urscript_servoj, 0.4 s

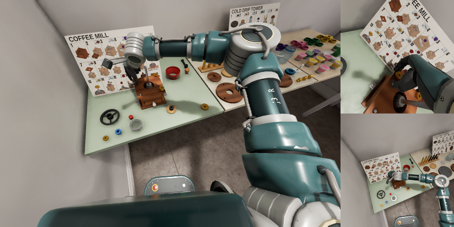R joints 100 12 -100 87 71 -56 53, 589 147 121, 0 0 -100, 86 51 0, 31, tips 15 25 125, 24 69 125, 7 74 127, -10 40 66, -21 39 59. Torso joints 565. Base. Camera 123 -4 513, 54 -4 -84, -7 -100 0
servoj([1.7368, 0.2154, -1.7530, 1.5169, 1.2322, -0.9855, 0.9293])
rq_move(172)
set_thumb([0.015, 0.025, 0.125])
set_index([0.024, 0.069, 0.125])
set_middle([0.007, 0.074, 0.127])
set_ring([-0.010, 0.040, 0.066])
set_little([-0.021, 0.039, 0.059])
set_torso([0.565])
set_base([0.000, 0.000, 0.0000])

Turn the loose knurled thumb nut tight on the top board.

servoj([1.7083, 0.2094, -1.7342, 1.3912, 1.2835, -0.9662, 0.7965])
rq_move(179)
set_thumb([0.015, 0.024, 0.124])
set_middle([0.006, 0.069, 0.126])
set_base([0.000, 0.000, -0.0020])
